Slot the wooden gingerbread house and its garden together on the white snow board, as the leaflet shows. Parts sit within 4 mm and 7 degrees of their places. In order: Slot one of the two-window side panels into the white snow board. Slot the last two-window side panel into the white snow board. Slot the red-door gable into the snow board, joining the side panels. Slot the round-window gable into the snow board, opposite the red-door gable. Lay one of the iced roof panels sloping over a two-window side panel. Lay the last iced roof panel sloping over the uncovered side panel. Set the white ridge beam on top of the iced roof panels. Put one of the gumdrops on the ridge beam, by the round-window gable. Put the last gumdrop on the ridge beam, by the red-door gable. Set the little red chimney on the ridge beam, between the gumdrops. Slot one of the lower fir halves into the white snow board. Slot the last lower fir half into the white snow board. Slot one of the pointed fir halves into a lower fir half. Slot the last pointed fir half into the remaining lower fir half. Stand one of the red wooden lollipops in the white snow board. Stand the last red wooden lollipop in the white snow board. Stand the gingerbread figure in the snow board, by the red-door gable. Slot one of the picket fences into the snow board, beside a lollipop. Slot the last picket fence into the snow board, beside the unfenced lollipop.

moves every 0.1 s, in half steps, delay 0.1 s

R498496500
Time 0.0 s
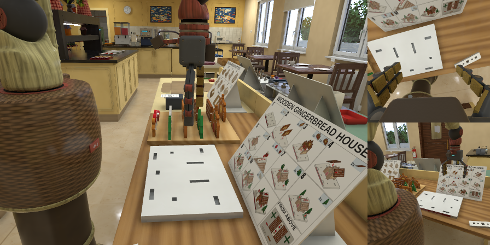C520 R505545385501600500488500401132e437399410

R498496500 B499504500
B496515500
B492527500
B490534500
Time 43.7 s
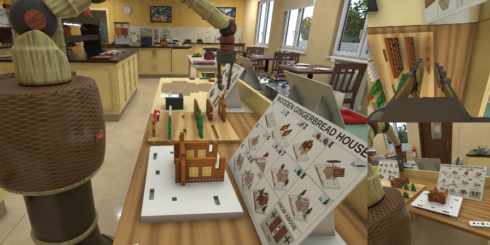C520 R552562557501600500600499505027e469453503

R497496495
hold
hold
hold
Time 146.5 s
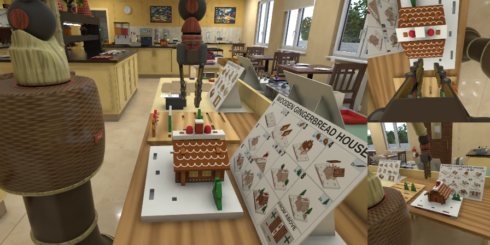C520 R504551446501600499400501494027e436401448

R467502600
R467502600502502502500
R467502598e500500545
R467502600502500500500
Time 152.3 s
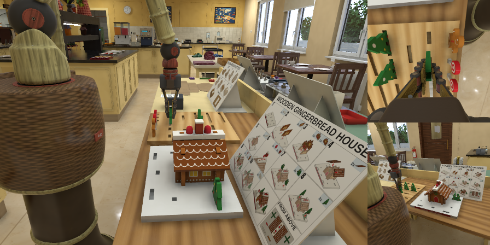C520 R487582505501600501400501495011e446419481

R555476410
R559488407498498500500
R557488405
R557488405
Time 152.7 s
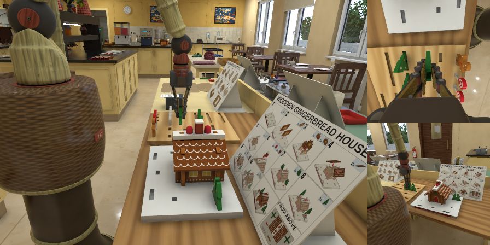C520 R500578485500600501400500494011e451417469

R556486403
R556488403498498498500
R555494406
R549516419
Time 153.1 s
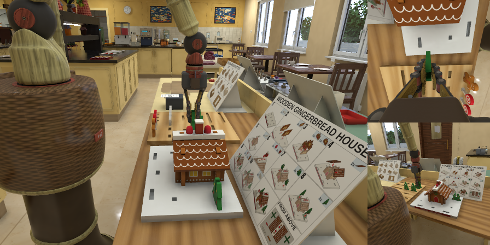C520 R512577465500600501400500493011e456419457

R538540434
R520558461
R507560484
R499544496
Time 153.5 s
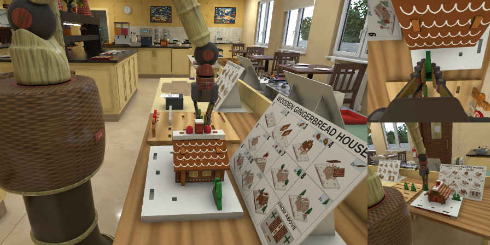C520 R518588456500600500400500493011e464428452

R498522498
R498506498
hold
hold
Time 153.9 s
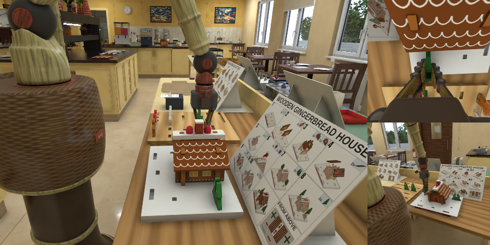C520 R518591456501600500400501493011e466430452

hold
R498502498500498500500
R498508498
R498510500
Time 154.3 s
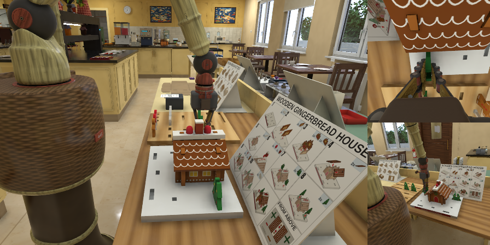C520 R518593456501600500400500492011e466432452

R498510500
R498512498
R497516497
R498510498
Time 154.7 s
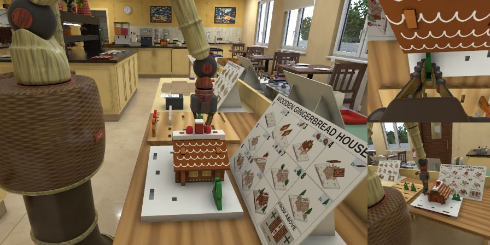C520 R518596456501600500400501492011e468434452

R498502498
hold
hold
R498500498500500500516
hold
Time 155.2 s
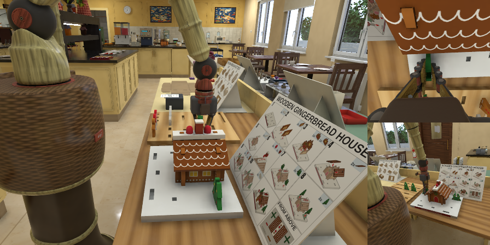C520 R518596456501600500400501492011e468434452

hold
hold
hold
hold
hold
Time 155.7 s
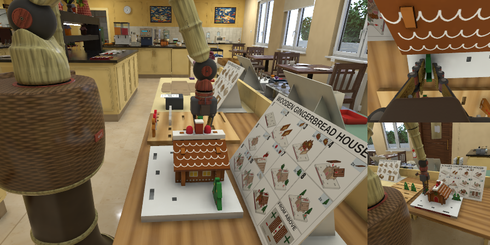C520 R518597456501600500400501492027e468435452

hold
hold
hold
R498464500
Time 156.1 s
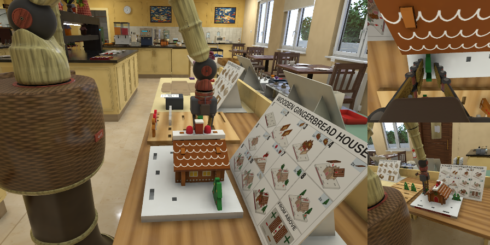C520 R518597456501600500400501492027e468435452

R499430506
R501408522
R497408542
R502420565500502500500
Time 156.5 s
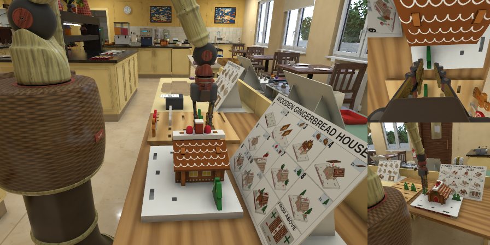C520 R518580461501600500400501492027e460422455

R504436583500502502500
R504448591500502502500
R505452595
R503460596502502502500
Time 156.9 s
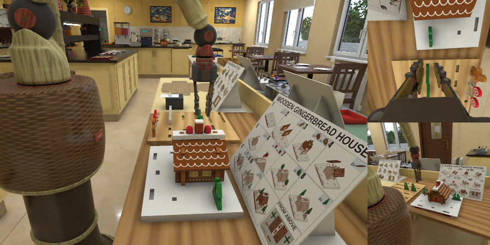C520 R519568481501600499400501494027e454417465

R502474590
R500514562
R500544529
R499538506
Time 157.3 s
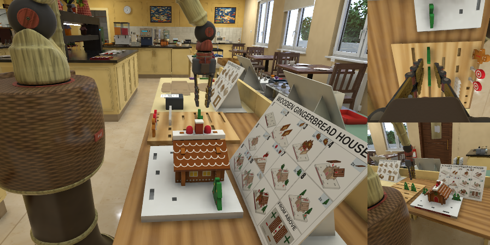C520 R520570495500600500400500494027e456420472

hold
hold
hold
R496498501
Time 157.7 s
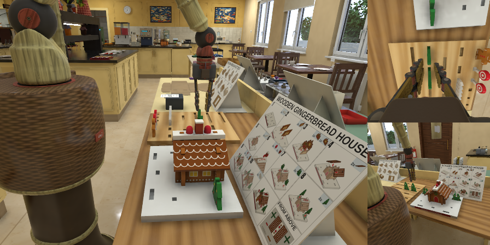C520 R520572495500600500400500494027e456421472

hold
R500500500
hold
R498498498
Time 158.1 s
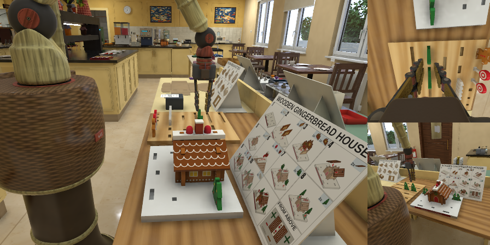C520 R520572496500600500400500494027e457422473

hold
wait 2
R498514498500502500500
R498532498
R497542497
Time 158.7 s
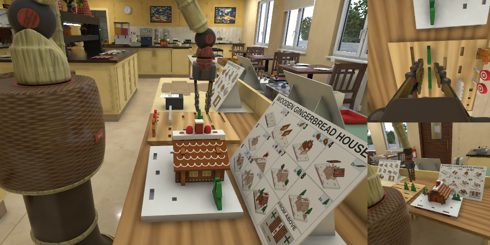C520 R520575496500600500400500495027e458424473

R497540497
R497540497500502498500
R495536497
R496520499
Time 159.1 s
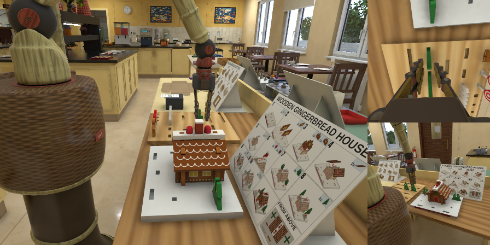C520 R520585495500600500400500496027e462430475

R498504498500500500500
hold
R498494498500500500473
hold
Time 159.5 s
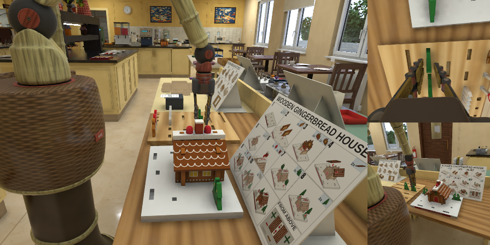C520 R520587495500600500400500496027e463431475

hold
hold
hold
hold
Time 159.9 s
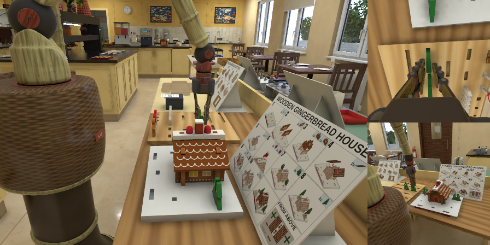C520 R520587495500600500400500496012e463431475

hold
hold
hold
hold
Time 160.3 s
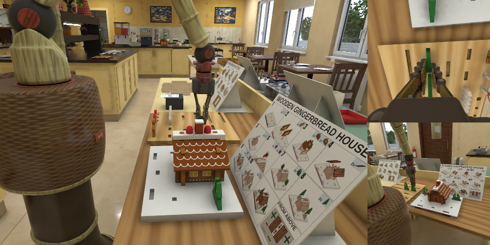C520 R520587495500600500400500496011e463431475

hold
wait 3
R497494497
hold
R497494497
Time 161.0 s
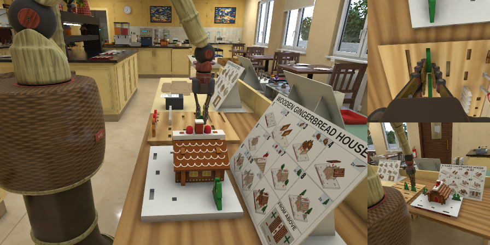C520 R520586495500600500400500496011e463431475

hold
hold
R498464498
R497428497
R497402488500496500500
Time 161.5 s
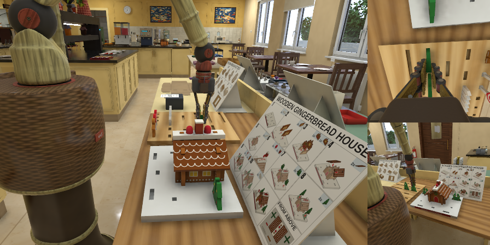C520 R520582495500600500400500496011e459425474

R496396480500492500500
R501396467500486502500
R504402452498482502500
R502414434498474502500
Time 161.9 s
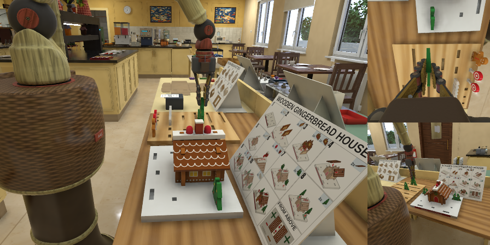C520 R520560490501600500401501488011e450412467

R503424421500468500500
R501442414500466500500
R500454410498464500500
R500466410498464502500
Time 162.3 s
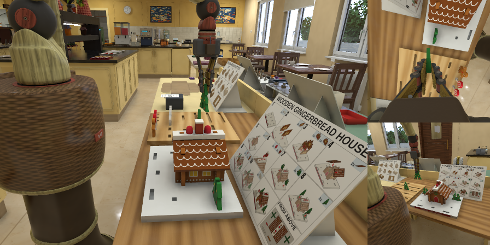C520 R520546473501600500406501465011e443404457

R503472411498464502500
R504474411498462500500
R502474409500462498500
R500474410500464498500
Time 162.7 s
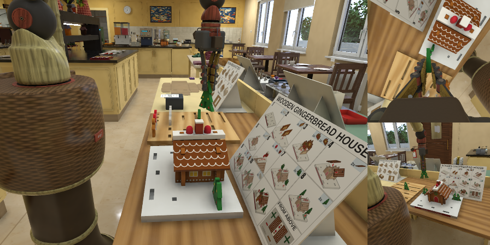C520 R522540453500600500420500440011e440402448

R498476410498464500500
R501476412498464500500
R503476411498464500500
R503474411498464500500
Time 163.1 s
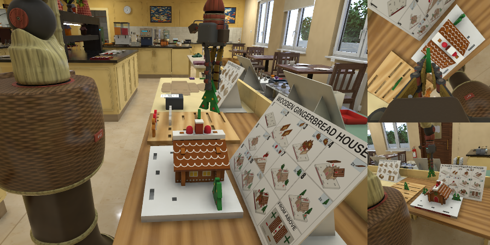C520 R522535434501600501439501421011e439401440

R503474411500464500500
R500474410500464500500
R500476410498464498500
R501480412498464498500
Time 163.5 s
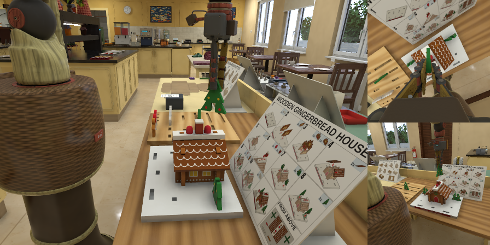C520 R523530414500600501463501407011e438400432

R501488416498466500500
R502500418498466500500
R500516420500468500500
R500538428500472498500
